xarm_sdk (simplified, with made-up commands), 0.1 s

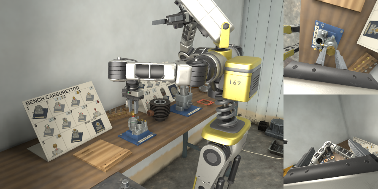R 294 82 1421, 27 96 -7, 95 -27 -15, 110. L 428 154 963, 0 0 -100, 100 -2 0, 29. Base. Camera -371 1106 1482, 58 -75 -33, -79 -61 -2
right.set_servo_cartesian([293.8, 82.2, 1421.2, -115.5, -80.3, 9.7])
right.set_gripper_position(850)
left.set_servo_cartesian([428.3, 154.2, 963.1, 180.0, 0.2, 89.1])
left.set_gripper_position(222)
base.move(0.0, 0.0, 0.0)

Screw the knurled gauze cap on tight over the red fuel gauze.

right.set_servo_cartesian([293.8, 82.3, 1421.3, -115.5, -80.3, 9.7])
left.set_servo_cartesian([428.3, 154.2, 961.1, 180.0, 0.1, 89.0])
left.set_gripper_position(0)
base.move(0.1, -0.1, 0.0)
